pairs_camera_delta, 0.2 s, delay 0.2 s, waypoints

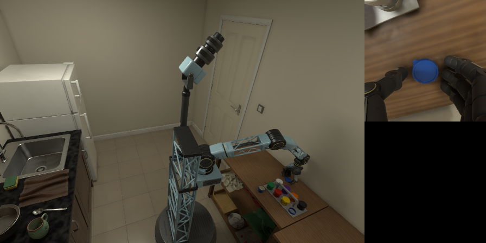R 983 525 1630, -7 84 53, 0 -53 85, 67, tips 0 -46 176, 30 44 178, 0 44 178, -30 44 178. Base. Camera 1261, 7 -85 -53

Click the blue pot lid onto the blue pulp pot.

position x=+0 y=+2 z=+1 rotation rx=-0.2 ry=+0.5 rz=+0.2 grip=+1 thumb thumb_x=+0 thumb_y=-1 thumb_z=+0 index index_x=+0 index_y=+0 index_z=+0 middle middle_x=+0 middle_y=+0 middle_z=+0 ring ring_x=+0 ring_y=+0 ring_z=+0
